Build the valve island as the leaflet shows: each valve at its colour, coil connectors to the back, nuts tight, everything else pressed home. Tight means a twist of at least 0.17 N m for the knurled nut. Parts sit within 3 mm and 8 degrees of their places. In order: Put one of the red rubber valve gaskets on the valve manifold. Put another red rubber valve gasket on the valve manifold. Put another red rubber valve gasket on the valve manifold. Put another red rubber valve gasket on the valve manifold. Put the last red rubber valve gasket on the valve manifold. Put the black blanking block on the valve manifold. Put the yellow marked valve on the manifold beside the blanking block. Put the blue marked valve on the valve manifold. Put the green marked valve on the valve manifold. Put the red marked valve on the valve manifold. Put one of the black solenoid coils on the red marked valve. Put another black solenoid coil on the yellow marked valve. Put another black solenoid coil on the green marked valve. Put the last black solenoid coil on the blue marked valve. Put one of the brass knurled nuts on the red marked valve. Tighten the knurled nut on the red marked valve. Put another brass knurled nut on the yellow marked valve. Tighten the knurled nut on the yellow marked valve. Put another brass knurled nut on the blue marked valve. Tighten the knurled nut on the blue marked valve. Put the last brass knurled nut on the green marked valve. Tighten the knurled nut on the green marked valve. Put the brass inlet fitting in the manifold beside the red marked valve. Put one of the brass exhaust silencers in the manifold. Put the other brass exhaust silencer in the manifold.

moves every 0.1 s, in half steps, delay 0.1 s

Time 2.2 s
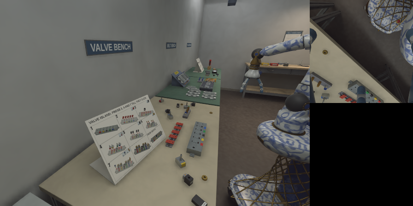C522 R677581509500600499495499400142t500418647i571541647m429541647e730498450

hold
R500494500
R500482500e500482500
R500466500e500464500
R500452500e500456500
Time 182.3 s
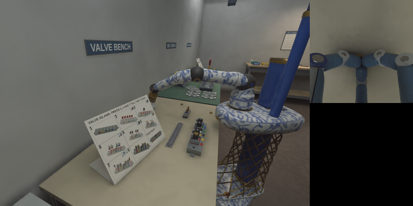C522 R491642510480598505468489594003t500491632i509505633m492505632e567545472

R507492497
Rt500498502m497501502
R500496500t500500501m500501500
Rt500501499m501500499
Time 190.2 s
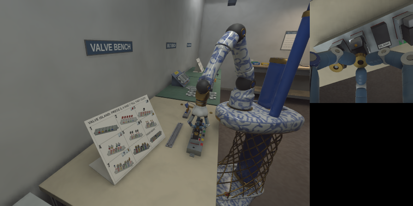C522 R568618434501600501597499524019t500482632i514508632m485508632e607489460

R500508500500506500500e493504503
R500506500501546502500e497504497
R500504500501590502500m504496497
R500502500498610501500t500504498i496497498m505495496
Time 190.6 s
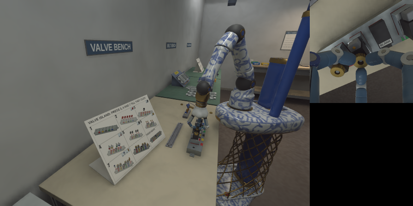C522 R568619434500600501600500501019t500482632i514507632m485509632e606490460

R500502500498614501500m506495496
R498502501500614500500i495496497
R497502499500614500500m506494495e516504464
R498502501500616500500
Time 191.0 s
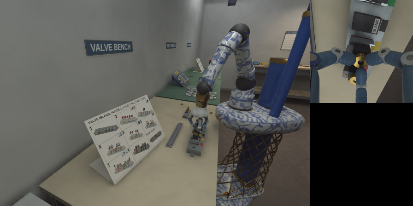C522 R568619434500600500567500426019t500482632i514508632m485509632e609490455

R498502501500616500500
R498502501500614500500
R498502501500614500500
R498502501500614500500e516510464
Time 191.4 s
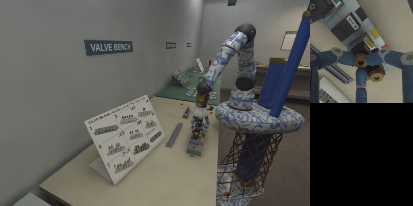C522 R568619434500600501489501401019t500482632i514507632m485508632e613490449

R496502501500616500500
R497502503500616500500
R499502503500616500500
R499502503500614500500e518514463
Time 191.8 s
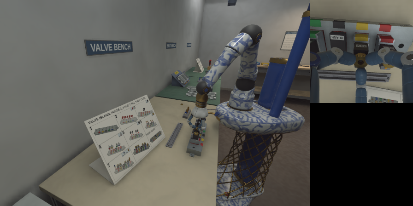C522 R567619434501600501418501443019t500482632i515507632m485508632e616492442

R499502503501614502500
R501502502501614502500
R501502502500614500500
R501502502500616500500e519520461
